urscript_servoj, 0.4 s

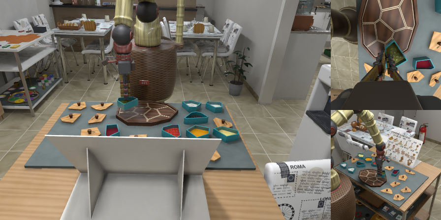R joints 5 16 36 103 0 25 -110, 505 -41 113, -1 0 -100, 96 27 -1, 3. Torso joints 301. Base. Camera 1496 195 599, -87 -4 -48, -7 100 3
servoj([0.0871, 0.2806, 0.6328, 1.7989, -0.0039, 0.4326, -1.9244])
rq_move(249)
set_torso([0.301])
set_base([0.000, 0.000, 0.0000])

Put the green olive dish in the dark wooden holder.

servoj([0.0869, 0.2884, 0.6392, 1.7963, -0.0063, 0.4202, -1.9230])
rq_move(255)
